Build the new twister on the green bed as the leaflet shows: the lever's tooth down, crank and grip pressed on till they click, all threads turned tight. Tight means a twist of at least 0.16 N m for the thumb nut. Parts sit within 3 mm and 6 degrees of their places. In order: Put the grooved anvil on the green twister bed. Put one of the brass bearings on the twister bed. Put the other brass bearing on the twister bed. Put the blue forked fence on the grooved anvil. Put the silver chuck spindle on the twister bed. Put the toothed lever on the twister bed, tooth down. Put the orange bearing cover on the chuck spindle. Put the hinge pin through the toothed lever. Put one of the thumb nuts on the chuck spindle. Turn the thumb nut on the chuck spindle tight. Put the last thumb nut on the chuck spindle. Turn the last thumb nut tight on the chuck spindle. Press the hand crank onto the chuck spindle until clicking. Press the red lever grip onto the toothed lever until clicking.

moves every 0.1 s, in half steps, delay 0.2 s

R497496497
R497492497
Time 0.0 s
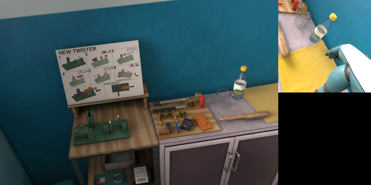C536 R690676499500600500429500570096t515488623i521606624m504606625r487607622l472604602e759687466

R499482496e503488497
R500472497e502478496
R502460496e498472494
R499454496e486472496
R499444496501500502500e478468496
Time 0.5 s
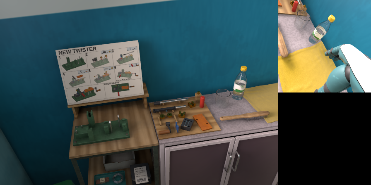C536 R690672499500600500429500570096t515488623i521606624m504606625r487607622l472604602e757686466

R499440498e467468499
R499446498e470470500
R497454497e480468496
R497458497e491466492
R499456496e493464492
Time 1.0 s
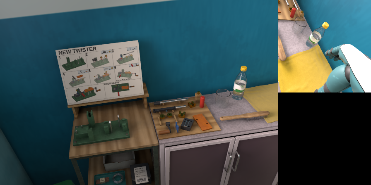C536 R690659499499600500429499570096t515488623i521606624m504606625r487607622l472604602e749677466

R500456497e496462493
R500458497e499462493
R499458498e503460492
R500454497e505456493
R500446494e508450493
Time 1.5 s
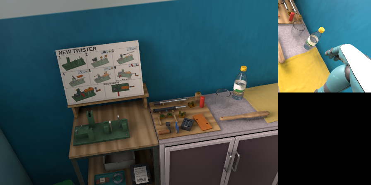C536 R690649499499600500429499570096t515488623i521606624m504606625r487607622l472604602e746668464

R502442493501500502500e509448495
R502438493e510446496
R500440494503500500500e510446496
R500438494503500500500e510444496
R500438494e511444498
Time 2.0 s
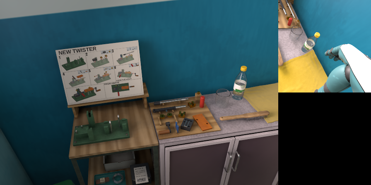C536 R691637499498600501429498570096t515488623i521606624m504606625r487607622l472604602e746659463

R500436494501500502500e511442498
R500440494e511444498
R499440496e511446498
R499446496e511448498
R500454497e517452495
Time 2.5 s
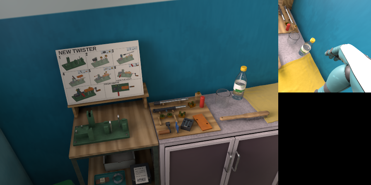C536 R692621498497600502429496570096t515488623i521606624m504606625r487607622l472604602e746643463

R500468497e522462494
R497478497e519478497
R497490497
hold
hold
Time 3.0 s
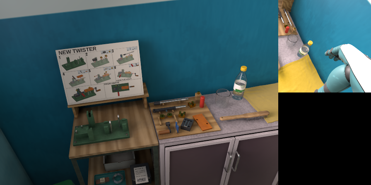C536 R692615498497600502429496570096t515488623i521606624m504606625r487607622l472604602e748635462

hold
hold
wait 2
Ri501500500r500489501l500498501
Ri502500500m501500500r500458494l502476507
Ri502500500m502500500r502437467l506446496
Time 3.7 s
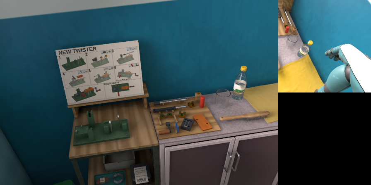C536 R692615498497600502429496570096t515488623i521606624m504606625r487607622l472604602e748635462

Rm502500500r503450448l507439468
Rr502477457l505462455
Rl501489465
Rl500500486
Rr500500498l500501494
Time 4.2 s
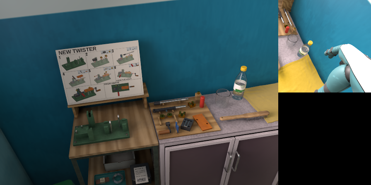C536 R692615498497600502429496570096t515488623i523606624m506606625r490540575l479538577e748635462

Rr500500498 B502501503
Rr500500498 B508502510
Rr500500498 B517504519
B526506528
Rr500500498 B532508536
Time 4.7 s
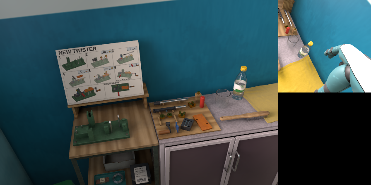C536 R688614498497600502428496569096t515488623i523606624m506606625r490539568l478539560e741635465

Rr500501499 B538510543
Rr500501499 B543512548
B546513551
B546513553
B545513552
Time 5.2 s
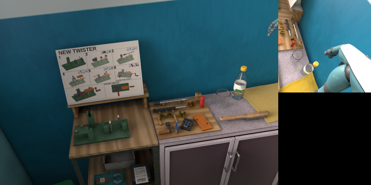C536 R653615504497600502419496559096t515488623i523606624m506606625r490540567l478539560e712635476

B543512549
R503494495501500502500 B540511545
B533509538
B527507531
B519505522
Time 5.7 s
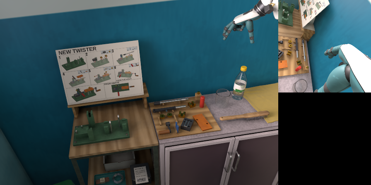C536 R599615502497600501409496541096t515488623i523606624m506606625r490540566l478539560e663635488

B511503513
hold
hold
hold
hold
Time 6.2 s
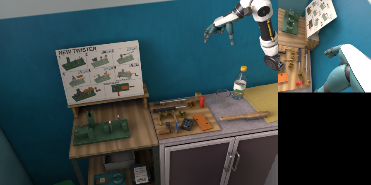C536 R585615499496600501407496536096t515488623i523606624m506606625r490540566l478539560e653634489

hold
hold
hold
hold
hold
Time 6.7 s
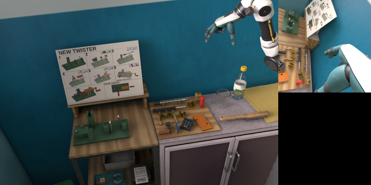C536 R585615499496600501407496536096t515488623i523606624m506606625r490540566l478539560e652635488

hold
R497500497
R492512497
R485530498
R477548499497498500500
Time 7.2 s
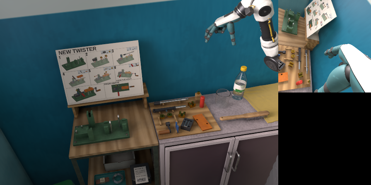C536 R585615499496600501407496536096t515488623i523606624m506606625r490540566l478539560e652636488

R473568500
R470584500497500500500
R472600498497500500500
R476612497
R483620496499500498500
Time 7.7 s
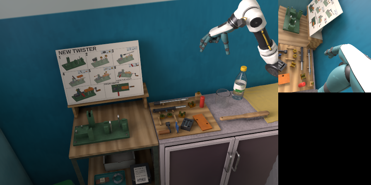C536 R580629500496600499407497536096t515488623i523606624m506606625r490540566l478539560e654643485

R492622494
R499620493502500499500
R508616491503500497500
R514604488
R516592488503500497500
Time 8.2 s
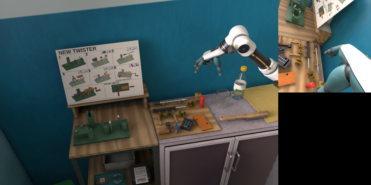C536 R577659499497600498407498536096t515488623i523606624m506606625r490540566l478539560e664658477

R515572490
R513550491503498497500
R508530493
R505512496
hold
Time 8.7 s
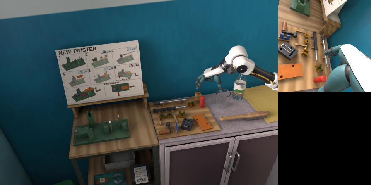C536 R581681497500600500406500535096t515488623i523606624m506606625r490540566l478539560e673666468

hold
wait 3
R499494496
hold
hold
hold
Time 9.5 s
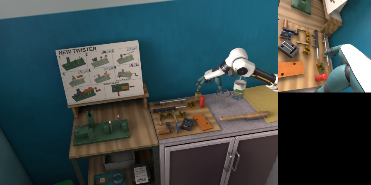C536 R581681497500600500406500535096t515488623i523606624m506606625r490540566l478539560e674666468

R478510487493502504500t500509501i500487501m500491500
R459522478488504508500t500512501i500485501m500488500
R437538465482506510500t500513501i501487500m500488500
R425546460481508509500t500511500i501496500m500489500
R415556455480508507500t500506500i500496500m500495500
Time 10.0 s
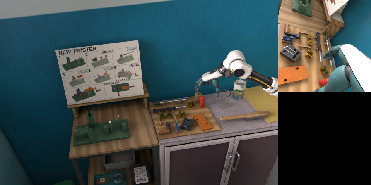C536 R574686493496600493407499537078t515499624i523591625m506595625r490540566l478539560e666672462

R414558453483508507500t500504500m500495500
R423560455486506505500t500510500i499494500m500496500r500500499l501500499
R436560458490506504500t500501500i500499500m500499500
R461558468494504502500i500501500m500499500
R480552477
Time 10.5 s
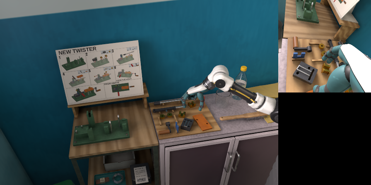C536 R556699483491597479409500542061t515510624i523585625m506587625r490540566l479539560e649678447

R496532490
R500512494500500500500
hold
hold
hold
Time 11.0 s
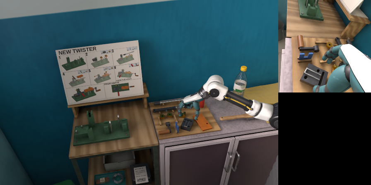C536 R552708480490597478410501543065t515507624i523587625m506587625r490540566l479539559e645679440

R500518494
R499540490501500502500
R498554486
R497546487
R498530491
hold
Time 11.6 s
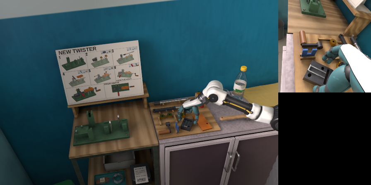C536 R551716478489597478410500543065t515507624i523587625m506587625r490540566l479539559e646680438

hold
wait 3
Rt500505500i500495500m500495500
hold
Rt500505500i500495500m500495500
Rt500504500i500495500m500495500
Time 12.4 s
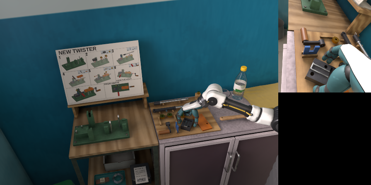C536 R551719478489597478410500543063t515507624i523586625m506586625r490540566l479539559e646681436

Rt500504500i500495500m500495500
Rt500504500i500495500m500495500
Rt500504500i501500500m501500500
Rt500506500i500497500m500497499
Rt501521496i499490498m500489497r500500498l500500498
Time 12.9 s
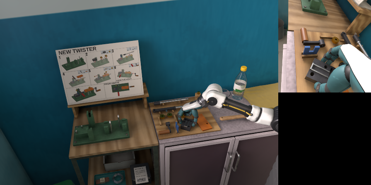C536 R551719478489597478410500543049t515515625i524579626m506579626r490540566l479539559e646681436

Rt503535491i498482497m499482495r500500497
Rt503538488i498480496m499480494r500500497l501500497
Rt504539487i498478495m499478493r500500497
Rr500500497l501501498
Rr500500497l500500498
Rr500500497l500500498
hold
Rr500501498l500501498
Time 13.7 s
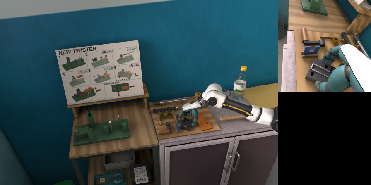C536 R551719478489597478410500543045t515517624i523578625m506578625r490540560l479540555e646681436

R502496499
hold
Rr500501498l500501499
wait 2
R502480499r499502499l500501499
R502466499
R498448501501504502500
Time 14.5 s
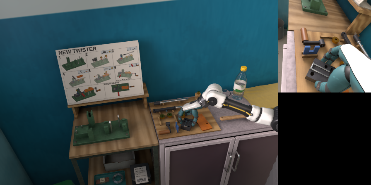C536 R551719478489597478410500543045t515517624i523578625m506578625r490541556l478541551e646681436

R491440505501510502500
R478426514500524500500
R462420523500540500500
R450418528500552500500
R444424528502556499500
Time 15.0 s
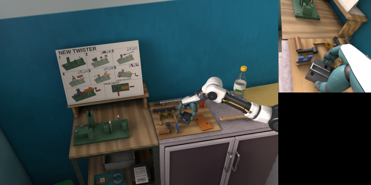C536 R547705481486597480417500556045t515517624i523577625m505577625r490543556l478542551e640679436

R442426525502558499500
R443430523501556502500
R452438518501550502500
R461446516501540502500
R478466506503524500500
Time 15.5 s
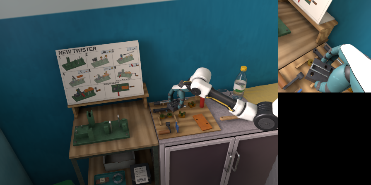C536 R534691487479597487448500586045t515517624i523577625m505577625r490543556l478542551e624671433

R493482501
hold
hold
hold
Rt503539487
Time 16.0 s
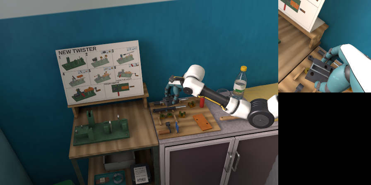C536 R530686489478597491462499592045t515517624i523577625m505577625r490543556l478542551e616666431

R502492496
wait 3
B501501500
B505503500
B510507500
B516511500
B521514500
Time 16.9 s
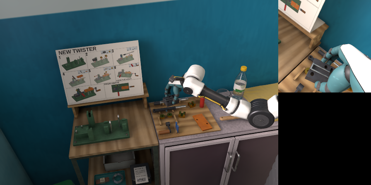C536 R530686489477597491461499592045t515517624i523577625m505577625r490543556l478542551e615666431

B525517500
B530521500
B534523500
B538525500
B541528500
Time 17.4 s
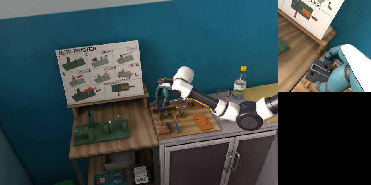C536 R515686486477597491461499592045t515517624i523577625m505577625r490543556l478542551e601666427

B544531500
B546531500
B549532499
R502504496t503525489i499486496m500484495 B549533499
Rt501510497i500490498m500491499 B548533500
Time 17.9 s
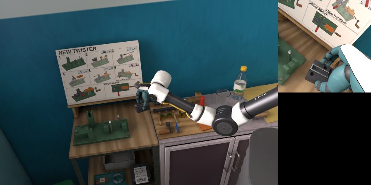C536 R486685479477597492461499592000t517546617i522560621m505561620r490543556l478542551e568665421

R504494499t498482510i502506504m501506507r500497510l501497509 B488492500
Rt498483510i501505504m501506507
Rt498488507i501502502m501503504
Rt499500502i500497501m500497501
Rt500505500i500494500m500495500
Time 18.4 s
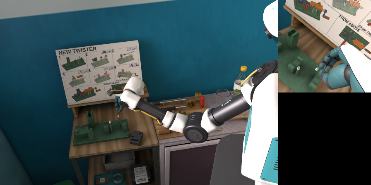C536 R468690476482598491462501593005t516540622i523562625m506559624r490540563l479539558e565667417

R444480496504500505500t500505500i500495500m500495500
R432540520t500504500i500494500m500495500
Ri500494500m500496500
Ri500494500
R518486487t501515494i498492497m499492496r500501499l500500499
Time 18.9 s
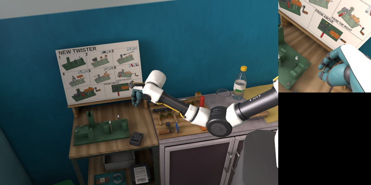C536 R483684479477597492461499592000t515542624i524556626m506553625r490540566l479539560e566665421

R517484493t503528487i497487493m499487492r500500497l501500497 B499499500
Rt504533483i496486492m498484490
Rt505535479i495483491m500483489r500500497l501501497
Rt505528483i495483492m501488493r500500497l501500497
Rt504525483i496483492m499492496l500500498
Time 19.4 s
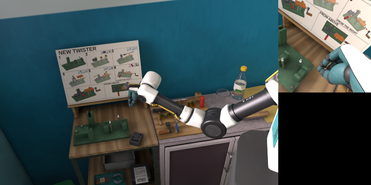C536 R481684478477597492461498592000t515552621i524551625m504545622r490540563l479539557e566665421

R503494492500502500500t503522484i497486493m499495497r500500498
R523488501501508504500t501501497i502502501m500513506r500500501l500500501
R542490511499516508500t499464504i504525504m501541509r500501504l500500502
R558508518501522513500t497442504i501545504m500551508r500500504
R564524521501526513500t497447504i502538500m499543506r500501503l500500502
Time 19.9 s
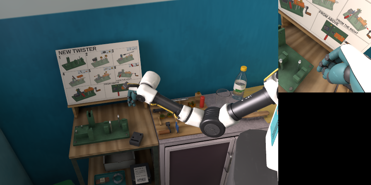C536 R481684479476597492463499593000t517555619i527549624m505542620r490540560l479539555e567666421

R557530516501522513500t500470498i499522497m499523498r500500502l500500502
R542522511501516510500t500490499i497511498r500500502
R524512503501510504500l500500502
Ri499506498l501500501
Rm501500500
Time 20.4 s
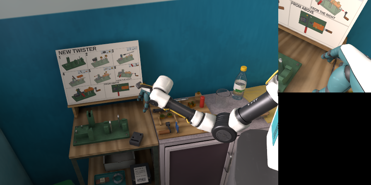C536 R494690485465594498482495598083t514497623i525595627m505596626r490540566l478539558e580675421

Rt501500500i500502499
Rt501501501i499503498
Ri499503498 B501505503
R502496499i500504498 B504517510
Ri500504498m501500499 B508531519
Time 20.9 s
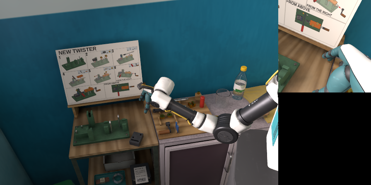C536 R495690484465594498483495598084t515497624i524595627m506596626r490540566l479539559e580675421

Ri500504498 B512544526
Ri500504498 B514553531
Ri501504498 B514556533
Ri501504498 B513555533
Ri501504498 B512548529
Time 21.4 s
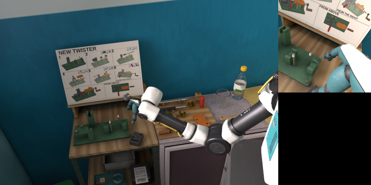C536 R475690461465594496475495597082t515498625i523594628m507596625r490540566l479539559e564675403

Ri500504498 B510537523
Ri500504498 B506524515
Ri500505498
Ri500505498
Ri501505498
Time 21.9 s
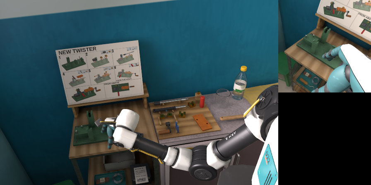C536 R453690427466594493466495594082t515498625i523594628m507596625r490540566l479539559e548675381

Ri501504498
Ri501504498
Ri500504498
Ri500504498
Ri500504498
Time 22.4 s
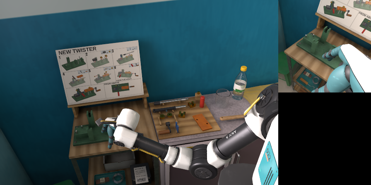C536 R453690429466594492466495594082t515498625i524594628m507596625r490540566l479539559e548675380

Ri500504498
Ri500504498
Ri500504498
R506498498501502502500i501505498
R524504509500512506500i501505498
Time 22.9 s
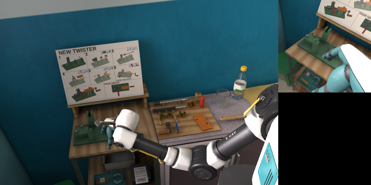C536 R453690429466594492466495594082t515498625i523594628m507596625r490540566l479539559e548675380

R548514521496522511500i501505498
R574524536496532517500i500504498
R591530543496540520500i500504498
R600534547496544522500i500504498
R603536548497544524500i500504498
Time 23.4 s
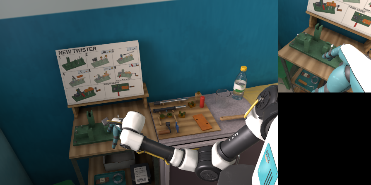C536 R461693433459591496479495598083t515498625i524594627m507596625r490540566l479539559e556679382

R603538548499544523500i501504498
R596540546499542523500i501504498
R585544545499538520500i501504498
R567548542499532517500i500504498
R528548532499520511500i500505498
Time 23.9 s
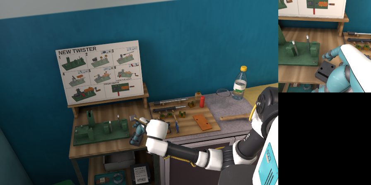C536 R487703447442581514520498598082t515498625i524594628m507596625r490540566l479539559e585685389

R495542518500510506500i500505498
R484524506i500505498
Ri500504498
R497498497i501504498
Ri501504498
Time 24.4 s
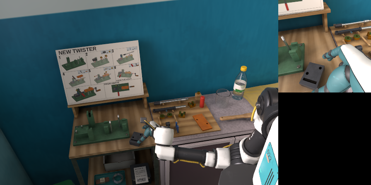C536 R491713453439577521532500595083t515498625i523595627m507596625r490540566l479539559e587685390

Ri501504498
Ri500504498
Ri500504498
R497498500i500504498
Ri500504498
Ri500504498
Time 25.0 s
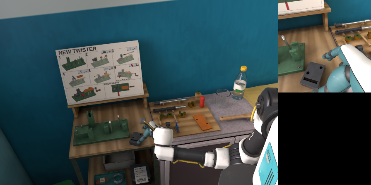C536 R491713453439577521532500595082t515498625i523594628m507596625r490540566l479539559e587685390

Ri501505498
Ri501505498
Ri501505498
R491508502503500500500i500504498
R478526506507502499500i500504498
R468538507507502499500i500504498
R466540506506500500500i500504498
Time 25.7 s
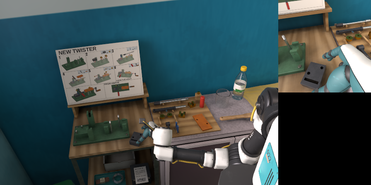C536 R489715454439576522533498595082t515498625i523594628m507596625r490540566l479539559e584685390

R476528506i500504498
R489514502i501504498
R497500500i501504498
Ri501504498
Ri500505498
